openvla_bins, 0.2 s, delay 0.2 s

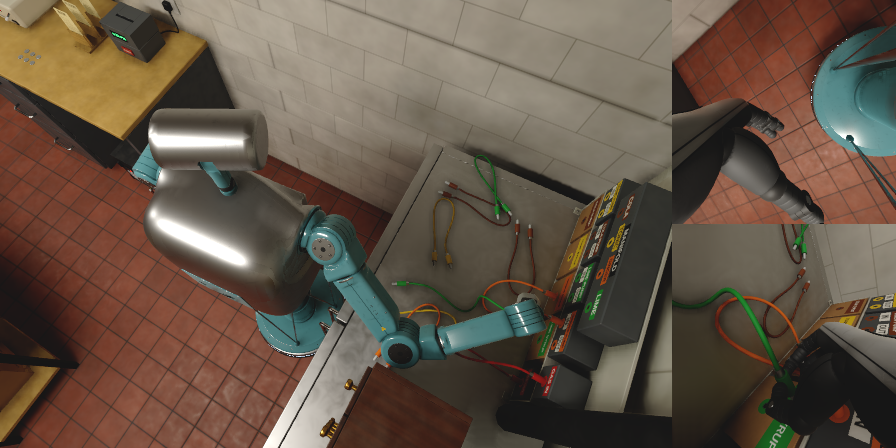R 501 261 1061, 31 69 66, 43 -71 55, 4, tips 17 33 107, 18 58 108, 7 45 62. L -372 100 1739, -25 90 35, -16 32 -93, 96, tips 15 12 123, 21 -106 124, 4 -106 125. Base. Camera 2282, -5 -39 -92

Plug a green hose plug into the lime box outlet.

133 138 146 128 128 128 0 128 129 128 128 128 128 128 128 128 128 128 128 128 128 128 255 128 128 128 128 128 128 128 128 128 128 128 128
